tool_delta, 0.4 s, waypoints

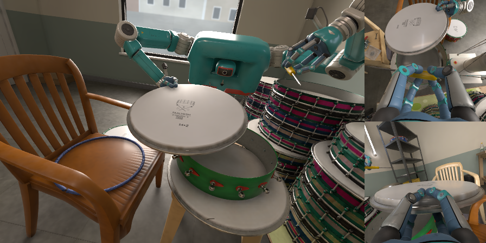R -12 187 638, 25 -21 -95, -45 84 -30, 2, tips 0 -8 127, 10 0 124, 0 7 119, -8 0 119. L 333 47 513, -63 77 8, -43 -44 79, 18, tips 0 15 122, 15 0 122, 0 -16 122, -16 0 122. Camera 959, 5 46 88, 99 -11 0

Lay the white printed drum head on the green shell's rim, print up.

R400490479519466492498t500511496i492500496m500494497r508500495 L500500500500500500485t499477484i471501480m496532477r533501476
